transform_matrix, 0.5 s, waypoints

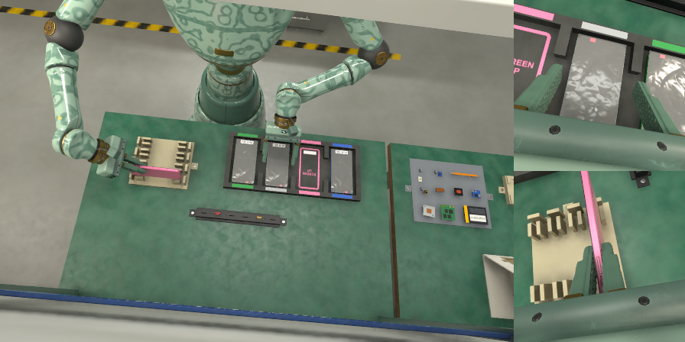R 516 -196 104, -3 70 -72, 100 4 0, 8. L 407 219 55, 68 2 -73, 4 -100 0, 84. Base. Camera 862 115 1131, -35 3 -94, -12 99 8
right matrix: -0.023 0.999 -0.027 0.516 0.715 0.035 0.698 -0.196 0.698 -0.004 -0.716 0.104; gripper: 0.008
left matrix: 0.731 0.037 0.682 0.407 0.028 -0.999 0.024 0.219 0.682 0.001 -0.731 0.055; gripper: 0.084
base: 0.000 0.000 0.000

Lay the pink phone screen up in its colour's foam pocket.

right matrix: 0.054 0.994 -0.100 0.505 0.743 0.027 0.669 -0.174 0.668 -0.110 -0.736 0.165; gripper: 0.000
left matrix: 0.621 -0.189 0.761 0.398 -0.178 -0.979 -0.098 0.194 0.763 -0.074 -0.642 0.098
base: 0.000 0.000 -0.001
